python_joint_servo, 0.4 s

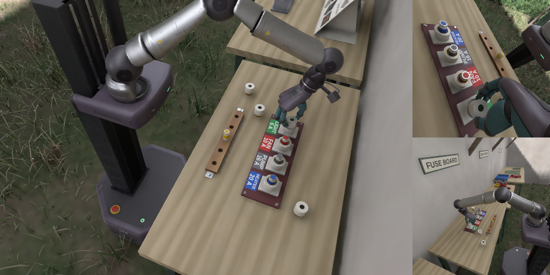R joints -31 59 -32 56 16 92 152, 604 122 66, 18 11 -98, -82 -53 -21, 28, tips 9 26 124, 25 69 125, 6 70 125, -10 43 56, -22 42 51. Torso joints 656. Base. Camera 583 -614 848, -22 57 -79, 93 37 0
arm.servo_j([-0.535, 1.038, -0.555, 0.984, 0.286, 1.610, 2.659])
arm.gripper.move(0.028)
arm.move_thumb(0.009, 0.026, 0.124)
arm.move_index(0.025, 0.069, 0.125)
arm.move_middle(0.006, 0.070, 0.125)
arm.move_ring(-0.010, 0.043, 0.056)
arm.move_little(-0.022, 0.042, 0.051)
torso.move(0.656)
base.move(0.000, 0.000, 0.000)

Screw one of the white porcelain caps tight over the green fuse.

arm.servo_j([-0.512, 1.099, -0.680, 0.916, 0.575, 1.727, 3.046])
arm.gripper.move(0.013)
arm.move_thumb(0.024, 0.046, 0.118)
arm.move_index(0.022, 0.057, 0.122)
arm.move_middle(0.006, 0.060, 0.122)
arm.move_ring(-0.011, 0.043, 0.055)
arm.move_little(-0.021, 0.041, 0.052)
